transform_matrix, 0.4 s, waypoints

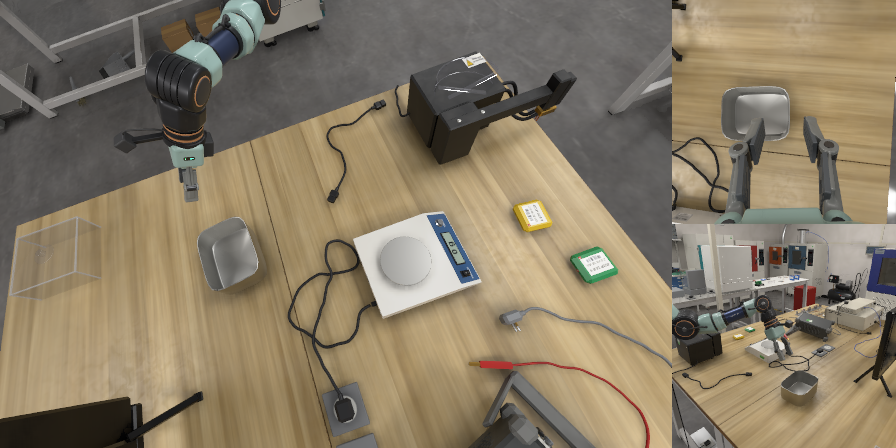R 519 -397 254, 10 -49 -86, -99 -13 -5, 44. Base. Camera 946 -134 766, -41 0 -91, 32 94 -14
matrix: 0.088 -0.991 0.104 0.519 -0.862 -0.128 -0.491 -0.397 0.500 -0.047 -0.865 0.254; gripper: 0.044
base: 0.000 0.000 0.000

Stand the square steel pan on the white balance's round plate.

matrix: 0.088 -0.991 0.104 0.518 -0.862 -0.128 -0.491 -0.397 0.500 -0.047 -0.865 0.155
